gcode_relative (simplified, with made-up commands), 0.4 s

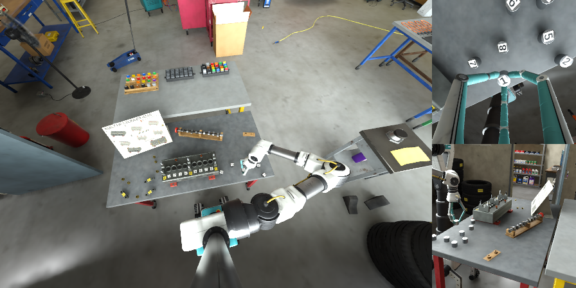R 316 -305 77, 2 9 -100, -90 -43 -5, 27, tips 0 -18 199, 15 9 199, -20 12 199. Base. Camera 41 -26 1144, 45 -10 -89, -23 -97 -1

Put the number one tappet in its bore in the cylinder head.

G91 G1 X19.0 Y85.7 Z58.3 A0.0 B0.0 C0.0 S11.5
